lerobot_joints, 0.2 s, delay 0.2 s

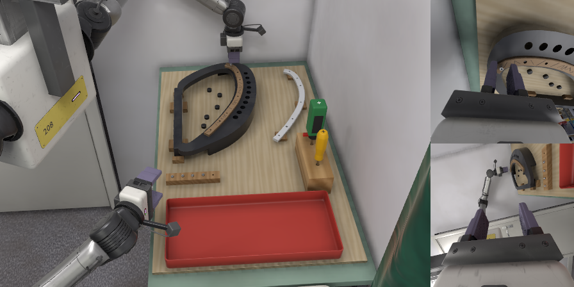R joints 15 44 -34 133 99 -43 43, 344 -69 243, 5 99 -14, -1 -14 -99, 60. L joints 53 96 -84 88 96 -59 12, 305 687 106, 0 -1 -100, 37 -93 0, 22. Torso joints 359. Base. Camera 738 -718 1084, -25 68 -69, 95 33 -2
{"right_j1.pos": 14.8, "right_j2.pos": 44.0, "right_j3.pos": -33.8, "right_j4.pos": 132.8, "right_j5.pos": 99.4, "right_j6.pos": -42.8, "right_j7.pos": 42.8, "right_grip.pos": 64, "left_j1.pos": 52.7, "left_j2.pos": 96.1, "left_j3.pos": -84.4, "left_j4.pos": 87.7, "left_j5.pos": 96.1, "left_j6.pos": -59.0, "left_j7.pos": 11.7, "left_grip.pos": 23, "t1.pos": 359.0, "forward.pos": 0.0, "left.pos": 0.0, "turn_left.pos": 0.0}

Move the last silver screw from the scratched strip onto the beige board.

{"right_j1.pos": 14.8, "right_j2.pos": 44.0, "right_j3.pos": -33.8, "right_j4.pos": 132.8, "right_j5.pos": 99.4, "right_j6.pos": -42.8, "right_j7.pos": 42.8, "right_grip.pos": 64, "left_j1.pos": 51.7, "left_j2.pos": 95.1, "left_j3.pos": -85.2, "left_j4.pos": 86.9, "left_j5.pos": 96.0, "left_j6.pos": -57.1, "left_j7.pos": 11.8, "left_grip.pos": 23, "t1.pos": 359.0, "forward.pos": 0.0, "left.pos": 0.2, "turn_left.pos": 0.0}
